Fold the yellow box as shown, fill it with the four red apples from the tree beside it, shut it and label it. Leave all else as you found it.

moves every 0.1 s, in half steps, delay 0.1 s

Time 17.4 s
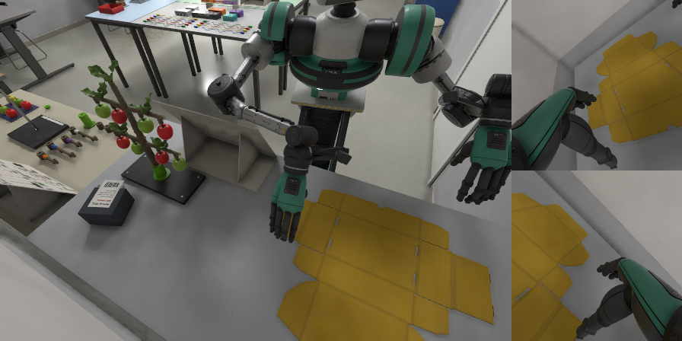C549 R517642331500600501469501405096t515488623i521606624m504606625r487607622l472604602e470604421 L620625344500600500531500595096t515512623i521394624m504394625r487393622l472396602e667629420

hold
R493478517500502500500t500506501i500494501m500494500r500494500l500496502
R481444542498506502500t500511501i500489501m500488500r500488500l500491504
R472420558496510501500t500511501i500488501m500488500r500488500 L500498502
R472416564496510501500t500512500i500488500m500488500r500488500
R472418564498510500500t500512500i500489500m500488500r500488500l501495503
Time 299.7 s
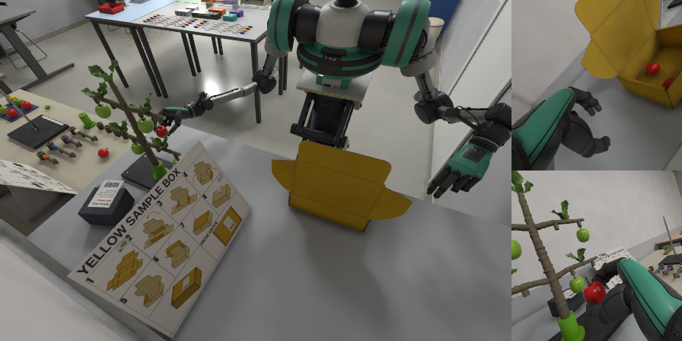C549 R403643432472530409414450510035t514524624i523575625m505574625r490543556l478542551e501650526 L619643351484598486574521564047t515484624i524422625m506422625r491460566l479461560e658642442

R607492464523482508500
R605492462523480508500
R605492462523480508500
R605492462523480508500e533498511
R604492460523482510500e515494521
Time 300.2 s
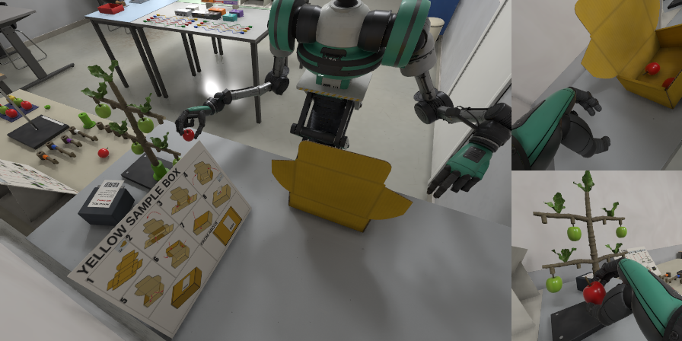C549 R432642423483548414418444485035t514524624i523575625m505574625r490543556l478542551e517653526 L619643351484598486574521564047t515484624i524422625m506422625r491460566l479461560e658642442

R604492460523482510500e498492528
R604494460523482508500e486494526
R604494460523482508500e475494520
R604494460523482508500e470496507
R602496457523480508500e469498493
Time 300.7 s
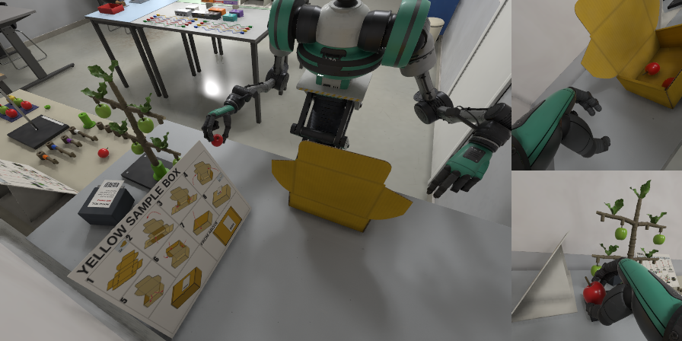C549 R460641413491565425427444460035t514524624i523575625m505574625r490543556l478542551e517652531 L619643351484598486574521564047t515484624i524422625m506422625r491460566l479461560e658642442

R602496457523482508500e471502479
R602496457523482508500
R602496457523482508500
R602498456525482508500e479510440
R604498456525482508500e470506432
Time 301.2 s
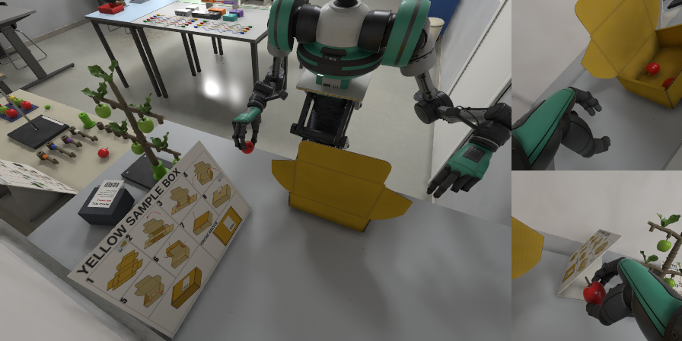C549 R487641402497580440439450438035t514524624i523575625m505574625r490543556l478542551e513653524 L619643351484598486574521564047t515484624i524422625m506422625r491460566l479461560e658642442

R602500457523482508500e470504424
R602500456523482506500e471500414
R602502456523482506500e465490403
R603502454523482508500e460478394
R600506455523482508500e463470389
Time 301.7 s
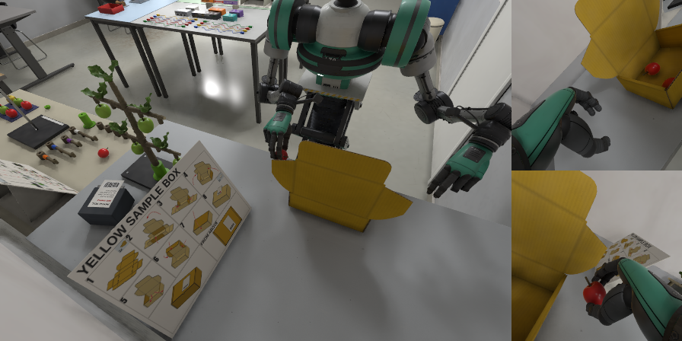C549 R515643390498591459454463420035t514524624i523575625m505574625r490543556l478542551e505653502 L619643351484598486574521564047t515484624i524422625m506422625r491460566l479461560e658642442

R600506455523482508500e472460384
R601510453525482508500e490452387
R601512453523482506500e522456400
R594522454521484505500e549468423
R570552456514490502500e547488459
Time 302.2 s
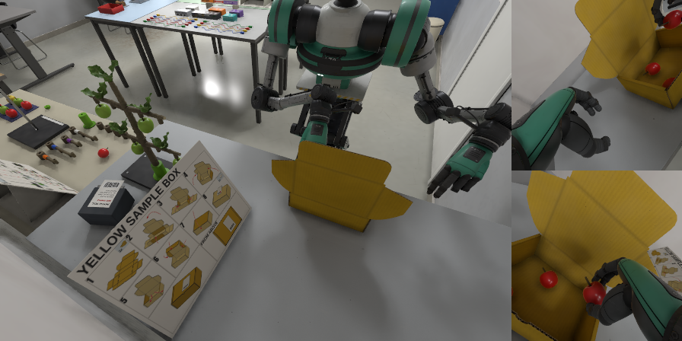C549 R544647377495598481471481406035t514524624i523575625m505574625r490543556l478542551e504641469 L619643351484598486574521564047t515484624i524422625m506422625r491460566l479461560e658642442

R543578460e530502489
R522586473500498498500
R513576484
R507564493
R506556499
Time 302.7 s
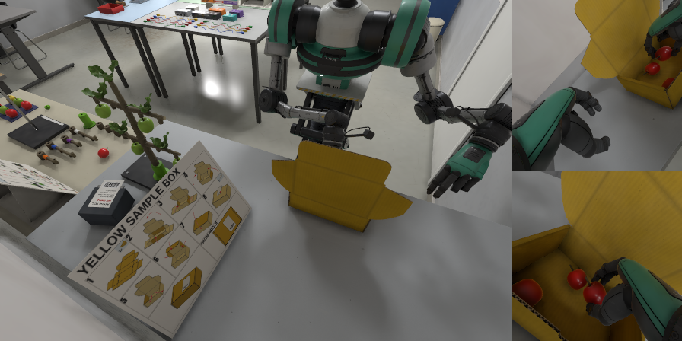C549 R550665370495599484473483405035t513524624i523575625m505574625r490543556l478542551e509642468 L619643351484598486574521564047t515484624i524422625m506422625r491460566l479461560e658642442

R504534501
R500512500
Rt506542481m501477491
hold
R500500500
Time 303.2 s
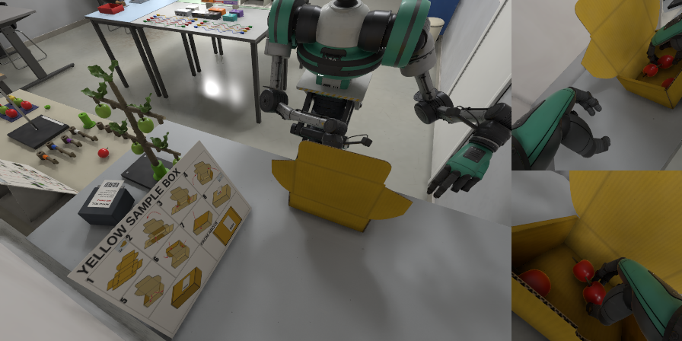C549 R551671370495599484473483405035t514524624i523575625m506574625r490543556l478542551e510644470 L619643351484598486574521564047t515484624i524422625m506422625r491460566l479461560e658642442

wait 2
Rt504533488i498482496m499483495
Rt501512497i499494499m500494498
Rt500499500i500501500m500501500
Rt500499500i500501500
Rt500499500i500502500m500502500
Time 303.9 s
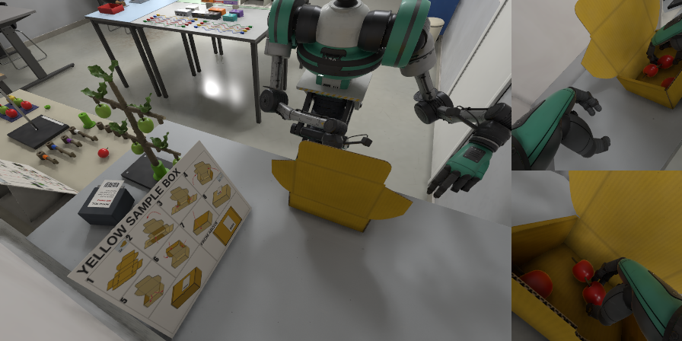C549 R551671370495599484473483405037t513523624i524576625m507575625r490543556l478542551e510644470 L619643351484598486574521564047t515484624i524422625m506422625r491460566l479461560e658642442

Rt500499500i500502500m500502500
Rt501494500i499506500m500505500r500499501l500499501
Rt501486500i499511500m500510500r500499502l500500503
R500500500i500511500m500510500r500498506l500499504
Ri500506500m500506500r500499504l501498506
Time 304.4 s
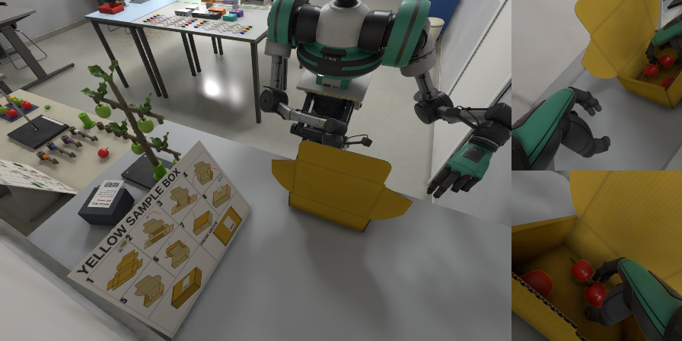C549 R551671370495599484473483405056t514513624i523585625m507584625r490542557l478542553e510644470 L619643351484598486574521564047t515484624i524422625m506422625r491460566l479461560e658642442

Rt501497500i500499500m499500500r500498504
Ri500497500r500498503l500500502
R500492500t501500500r500499503l500500502
R495452503m500499500
R491410507r500500502l501499502
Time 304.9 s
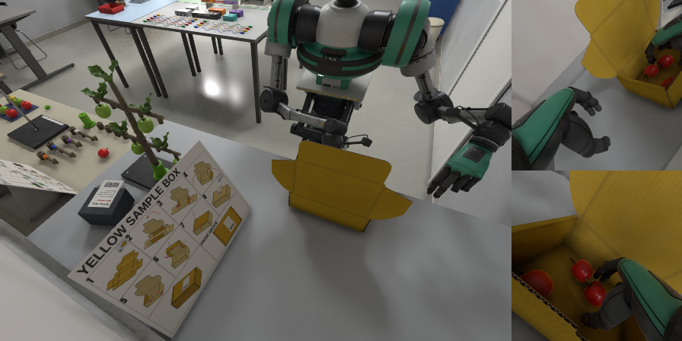C549 R551671370495599484473483405063t515507624i524586625m506586625r490539563l478540558e510644470 L619643351484598486574521564047t515484624i524422625m506422625r491460566l479461560e658642442

R487392520r500501502e484484483
R476400535e477488490
R448432544500504500500e461500514
R421464550498506500500
R404480554498508502500e429506550
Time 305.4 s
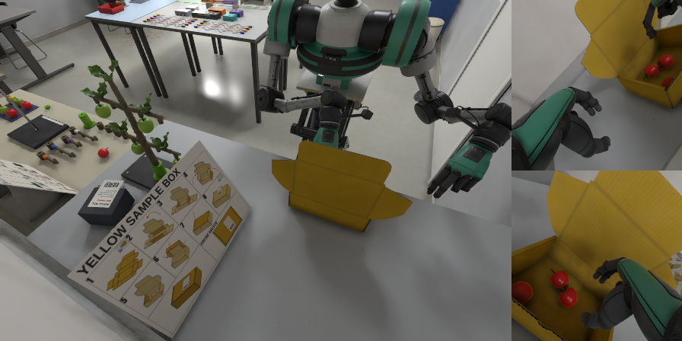C549 R545648377495598483472482406063t515508624i524586625m506585625r490540566l479539560e505642469 L620643351484598486574521564047t515484624i524422625m506422625r491460566l479461560e658642442

R400486555500508502500e425500553
R400488553500508502500e432498560
R400490553498508502500e438498569
R397498548498508502500e439494575
R395506546500508502500
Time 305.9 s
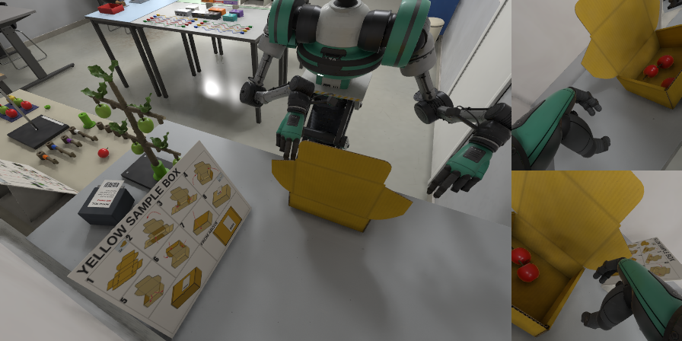C549 R519643392493598480466479408063t515508624i524586625m506585625r490540566l479539560e487642485 L619643351484598486574521564047t515484624i524422625m506422625r491460566l479461560e658642442

R394510542500506500500
R394512542500506500500
R394512542500506502500
R396510542498506502500
R396510542498508502500
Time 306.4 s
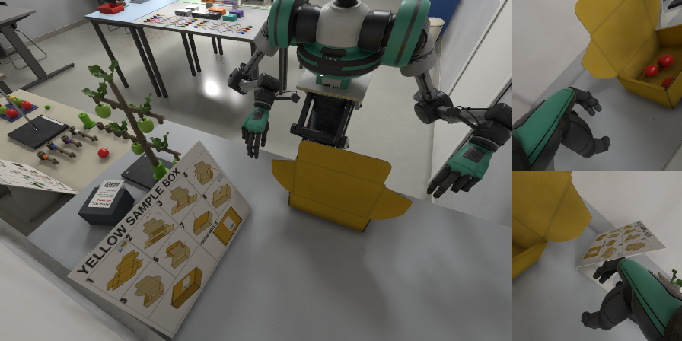C549 R488646405491597479460478411063t515508624i524586625m506585625r490540566l479539560e471635513 L619643351484598486574521564047t515484624i524422625m506422625r491460566l479461560e658642442

R396510542498508502500e463448581
R396510544500506502500e467440578
R395508548500506500500
R398506553500508500500
R402504555500508500500
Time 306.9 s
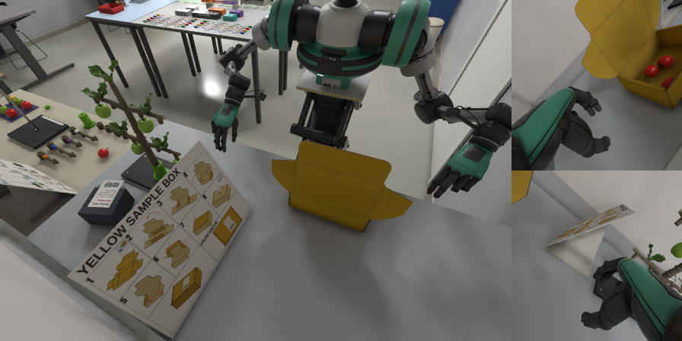C549 R463648415489597479456476414063t515508624i524586625m506585625r490540566l479539560e464623530 L619643351484598486574521564047t515484624i524422625m506422625r491460566l479461560e658642442

R404504558500508500500
R404504558500508502500
R403504560500508502500
R401504559502506500500
R401504559502506500500
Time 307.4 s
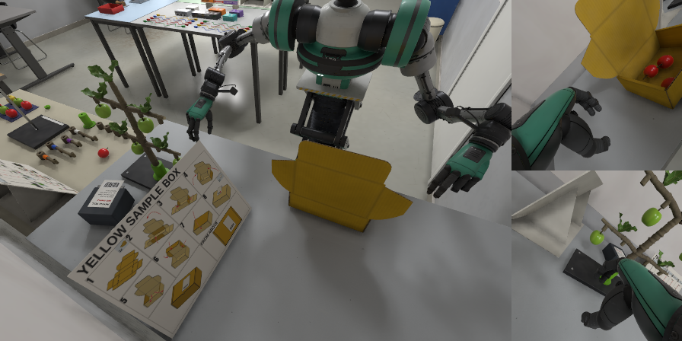C549 R437649431488597479450475417063t515508624i524586625m506585625r490540566l479539560e466613546 L619643351484598486574521564047t515484624i524422625m506422625r491460566l479461560e658642442

R404504558502508502500
R404506558502508502500
R410504555500508500500
R444502534
R480500511
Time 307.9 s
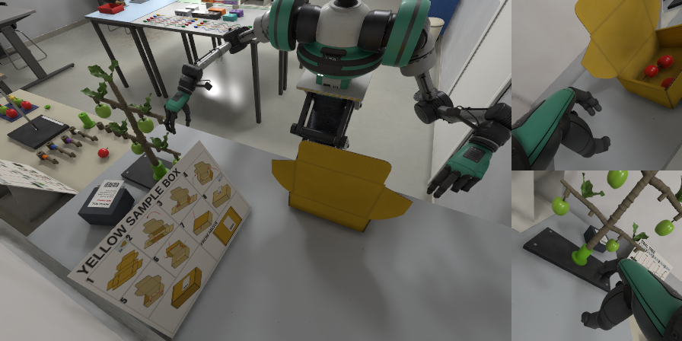C549 R411651446487597480445476420063t515508624i524586625m506585625r490540566l479539560e469611551 L619643351484598486574521564047t515484624i524422625m506422625r491460566l479461560e658642442

hold
R502500500
R502500500 B500499500
B500495500
B501487500
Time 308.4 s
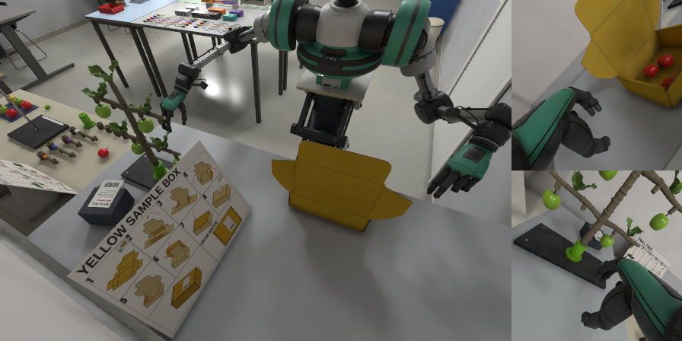C549 R409651448486597480444476420063t515508624i524586625m506585625r490540566l479539560e469611551 L619643351484598486574521564047t515484624i524422625m506422625r491460566l479461560e658642442

B502477500
B503468500
B503460499
B504453499
B504447499
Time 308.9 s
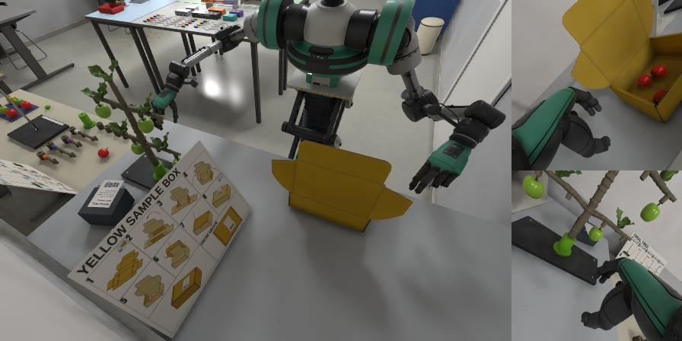C549 R396651453486597480444476421063t515508624i524586625m506585625r490540566l479539560e456611557 L607643356484598486574521564047t515484624i524422625m506422625r491460566l479461560e645642447

B504444500
B504441500
B505440499
B505441499
B504444499
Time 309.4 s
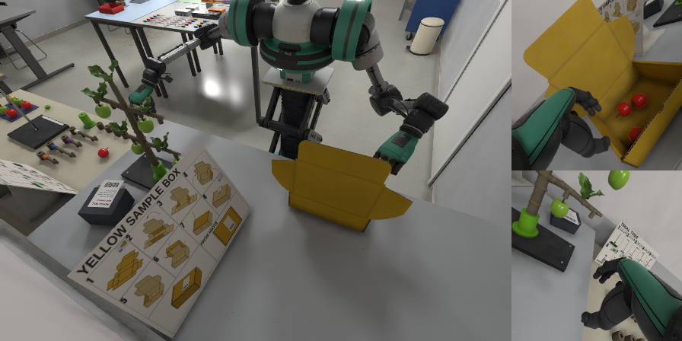C549 R365651467486597480444476421063t515508624i524586625m506585625r490540566l479539560e423611571 L575643370484598486574521564047t515484624i524422625m506422625r491460566l479461560e611642461

B504448499
B504454499
B503461500
B502469500
B502478500
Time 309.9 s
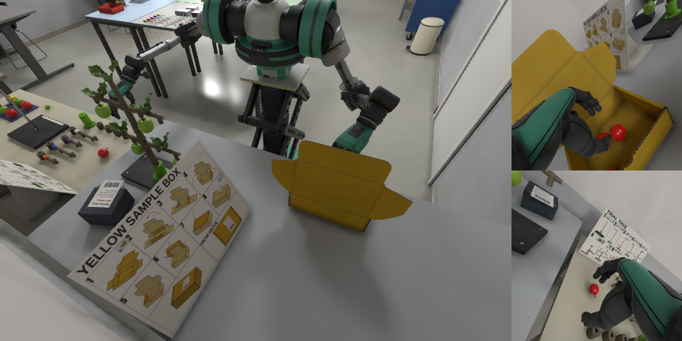C549 R341651477487597480444476421063t515508624i524586625m506585625r490540566l479539560e401611580 L551643379484598486574521564047t515484624i524422625m506422625r491460566l479461560e590642470

B501488500
hold
hold
hold
hold
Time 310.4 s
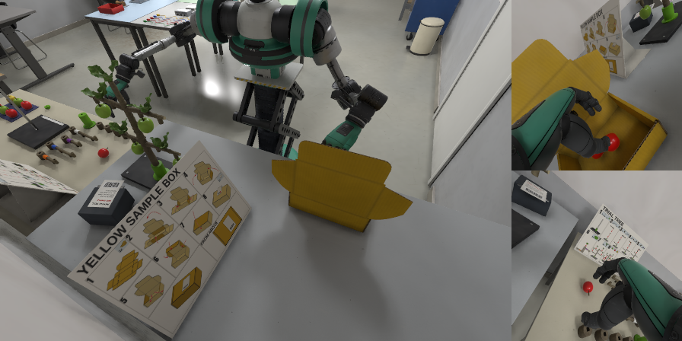C549 R338651478486597480444476421063t515508624i524586625m506585625r490540566l479539560e399611582 L548643381484598486574521564047t515484624i524422625m506422625r491460566l479461560e587642472

hold
hold
hold
hold
R486512486500514502500
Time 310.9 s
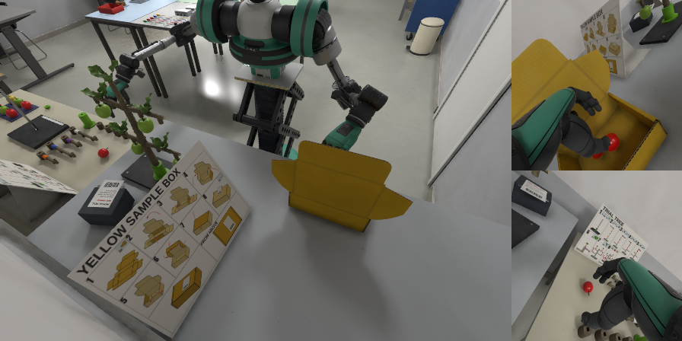C549 R338651478486597480444476421063t515508624i524586625m506585625r490540566l479539560e399611582 L548643381484598486574521564047t515484624i524422625m506422625r491460566l479461560e587642472

R470526471500530502500
R461532463498536502500
R461532465497536504500
R463530466499536504500
R465528466499538504500
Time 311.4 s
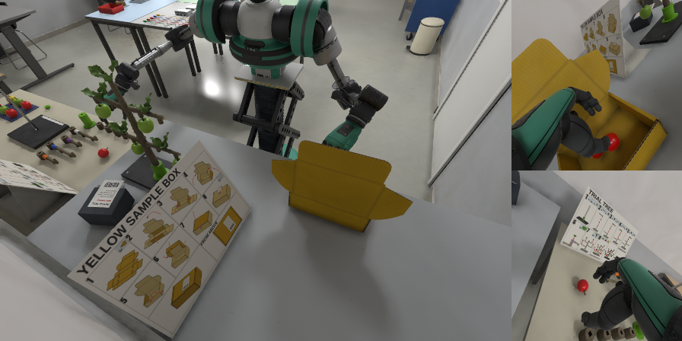C549 R330657472481597483427475437063t515508624i524586625m506585625r490540566l479539560e394614573 L548643381484598486574521564047t515484624i524422625m506422625r491460566l479461560e587642472

R463528464497538504500
R463530464497536504500
R464530462499536504500
R464530462499536504500
R465530464499536504500
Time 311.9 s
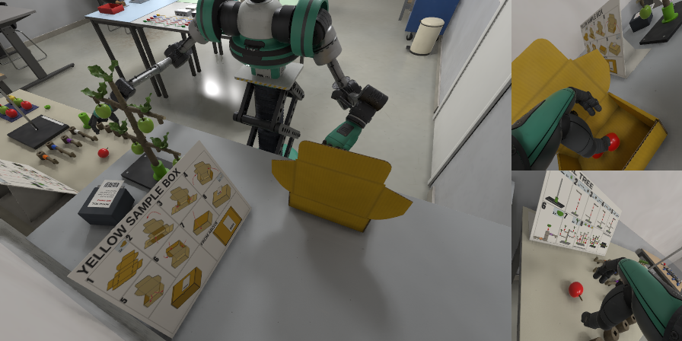C549 R319665463475596490410473465063t515508624i524586625m506585625r490540566l479539560e394627553 L548643381484598486574521564047t515484624i524422625m506422625r491460566l479461560e587642472

R467530466499534504500
R479518476499522504500
hold
hold
hold
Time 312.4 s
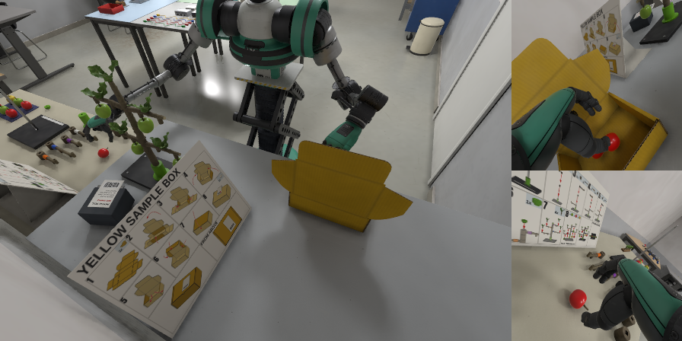C549 R312671457471596496405471487063t515508624i524586625m506585625r490540566l479539560e396631535 L548643381484598486574521564047t515484624i524422625m506422625r491460566l479461560e587642472

hold
hold
R482530497501500492500
R464560496503500484500
R468560497502500486500
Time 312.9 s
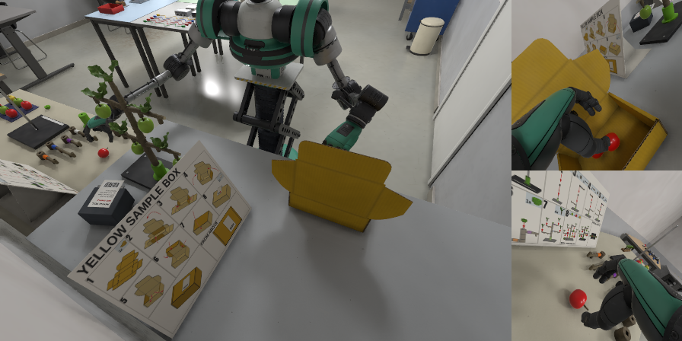C549 R311673457473596496405473487063t515508624i524586625m506585625r490540566l479539560e396631533 L548643381484598486574521564047t515484624i524422625m506422625r491460566l479461560e587642472

R480546499
R490536500
R494530499500500500500
R494528499
R494528499
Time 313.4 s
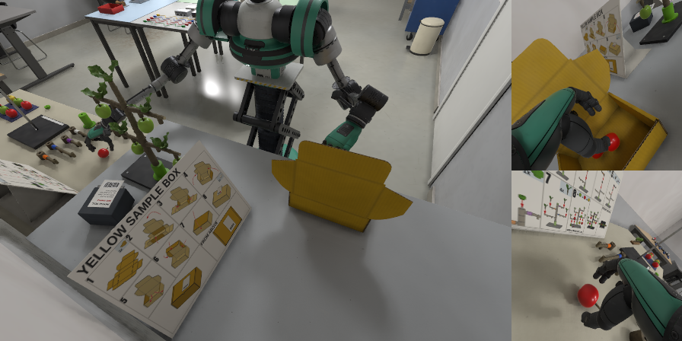C549 R306686457479598497403479486063t515508624i524586625m506585625r490540566l479539560e396629524 L548643381484598486574521564047t515484624i524422625m506422625r491460566l479461560e587642472

R496518499
hold
hold
hold
Rt500503500i500497500m500497500
Rt500505500i500495500m500495500
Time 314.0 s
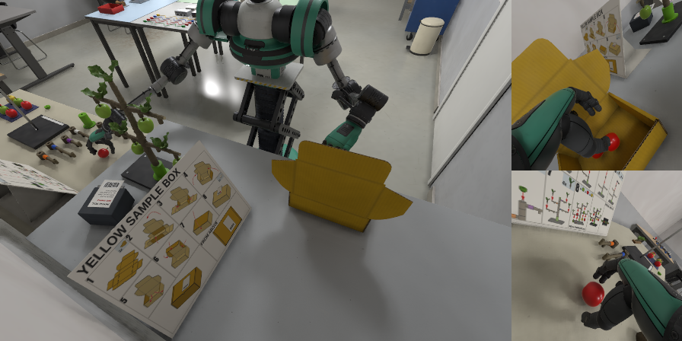C549 R305690456479598497403479486063t515508624i524586625m506585625r490540566l479539560e397629521 L548643381484598486574521564047t515484624i524422625m506422625r491460566l479461560e587642472

Rt500505500i500495500m500495500
Rt500505500i500495500m500495500
Rt500504500i500495500m500495500
Rt500504500i500495500m500495500
Rt500504500i500495500m500495500
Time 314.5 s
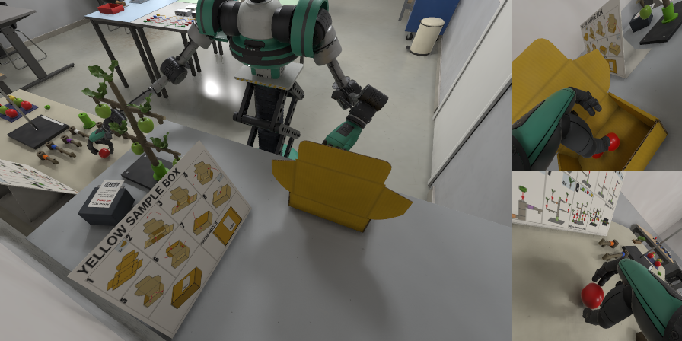C549 R305690456479598497403479486048t515515624i524578625m506577625r490540566l479539560e397629522 L548643381484598486574521564047t515484624i524422625m506422625r491460566l479461560e587642472

Rt500504500i500495500m500495500
Rt500504500i500495500m500495500
Rt500504500i500495500m500495500
Rt500499500i500499500m500495500
Rm500495500
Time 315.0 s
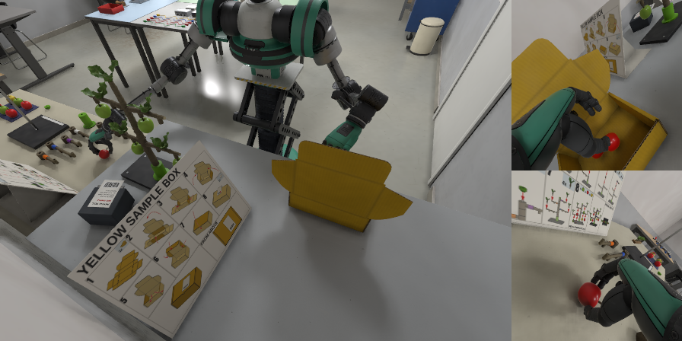C549 R305690456479598497403479486038t515518625i524572626m506570626r490540566l479539560e397629522 L548643381484598486574521564047t515484624i524422625m506422625r491460566l479461560e587642472

Rt500510499i499495499m500496499l500500499
Rt502528493i499487497m500490496r500500497l500500498
Rt502531492i499486497m500489495l501500497
Rt503530491i498485496m500487494r500500497
Rt503531491i498484496m499486494r500500497l501501497
